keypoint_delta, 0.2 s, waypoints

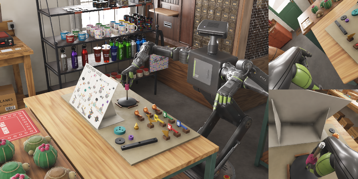R -51 863 1901, -1 94 -34, -100 1 4, 11, tips 15 28 124, 16 63 125, 6 45 63, -10 43 55, -22 42 51. L 446 735 1375, 0 100 0, 83 0 56, 72, tips 15 12 123, 15 -106 124, 6 -43 74, -10 -40 66, -22 -39 60. Base. Camera 1008, 0 42 91, 100 0 0

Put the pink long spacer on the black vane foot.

R500536500488500500511499499t502520494i503481493m500500501r500500500l500500500 L500500500496500497504500502t500500500i500500500m500500501r500500500l500500500 B500500500
